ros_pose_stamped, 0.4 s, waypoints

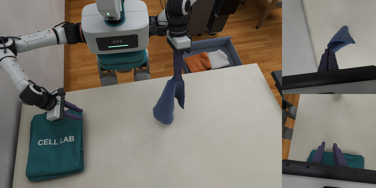R 464 -215 991, -1 42 -91, 100 2 0, 30. L 437 233 1211, 46 4 -89, -88 -7 -47, 3. Base. Camera 841 57 1871, -46 3 -89, 11 99 -2
right_pose: {position: {x: 0.4639, y: -0.2147, z: 0.9908}, orientation: {x: -0.683, y: -0.698, z: -0.151, w: 0.154}}
right_gripper: {position: 0.0303}
left_pose: {position: {x: 0.4375, y: 0.2334, z: 1.2107}, orientation: {x: -0.713, y: 0.659, z: -0.162, w: 0.177}}
left_gripper: {position: 0.0031}
base: {forward: 0.0000, left: 0.0000, turn_left: 0.000}

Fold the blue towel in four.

right_pose: {position: {x: 0.4613, y: -0.2194, z: 0.9906}, orientation: {x: -0.688, y: -0.693, z: -0.152, w: 0.153}}
left_pose: {position: {x: 0.4477, y: 0.2116, z: 1.2103}, orientation: {x: -0.697, y: 0.675, z: -0.168, w: 0.174}}
left_gripper: {position: 0.0000}
base: {forward: 0.0000, left: 0.0000, turn_left: 0.037}
